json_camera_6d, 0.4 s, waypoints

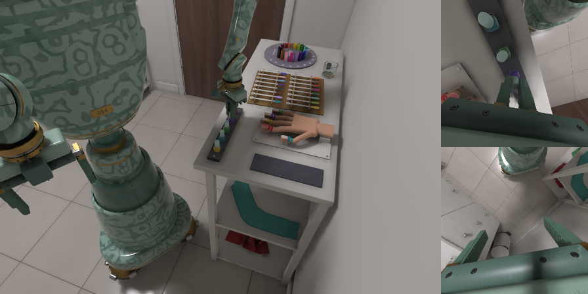R -310 84 512, 0 69 72, 81 -43 40, 110. L 39 -125 994, 1 69 73, -59 -58 56, 15. Base. Camera 1486, 0 -69 -72
{"right": {"position": [-0.310, 0.084, 0.512], "rotation": [-0.585, -0.585, 0.561, 0.811, -0.425, 0.402], "gripper": 0.110}, "left": {"position": [0.039, -0.125, 0.994], "rotation": [-0.805, 0.437, -0.401, -0.593, -0.583, 0.556], "gripper": 0.015}, "base": [0.000, 0.000, 0.000]}

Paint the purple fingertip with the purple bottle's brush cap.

{"right": {"position": [-0.310, 0.084, 0.512], "rotation": [-0.585, -0.585, 0.561, 0.811, -0.425, 0.402], "gripper": 0.110}, "left": {"position": [0.040, -0.124, 0.994], "rotation": [-0.805, 0.435, -0.402, -0.593, -0.582, 0.556], "gripper": 0.030}, "base": [0.000, 0.000, 0.000]}
